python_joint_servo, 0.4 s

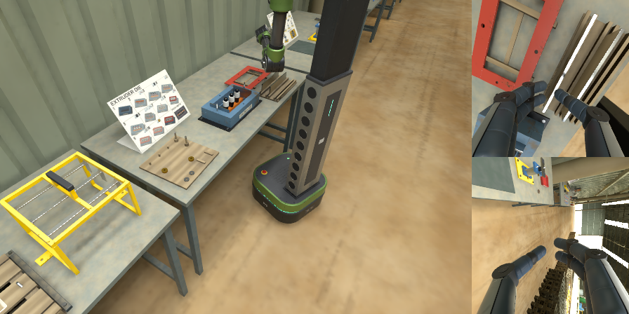R joints 67 -5 135 0 -100 1, 263 -662 1245, 35 -87 -34, 13 -32 94, 12, tips 0 -15 146, 12 14 147, -12 14 146. L joints -31 -3 106 35 -107 78, 365 -12 1006, 14 0 -99, -76 -64 -11, 11, tips 0 15 145, 12 -14 147, -12 -14 147. Torso joints 833. Base. Camera -912 1248 1846, 58 -45 -68, -61 -79 1
right.servo_j([1.175, -0.089, 2.357, -0.007, -1.746, 0.011])
right.gripper.move(0.012)
right.move_thumb(0.000, -0.015, 0.146)
right.move_index(0.012, 0.014, 0.147)
right.move_middle(-0.012, 0.014, 0.146)
left.servo_j([-0.547, -0.057, 1.844, 0.613, -1.859, 1.369])
left.gripper.move(0.011)
left.move_thumb(0.000, 0.015, 0.145)
left.move_index(0.012, -0.014, 0.147)
left.move_middle(-0.012, -0.014, 0.147)
torso.move(0.833)
base.move(0.000, 0.000, 0.000)

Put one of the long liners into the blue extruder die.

right.servo_j([1.177, -0.091, 2.360, -0.006, -1.746, 0.009])
right.move_index(0.012, 0.014, 0.146)
left.servo_j([-0.674, 0.124, 1.552, 0.564, -1.952, 1.175])
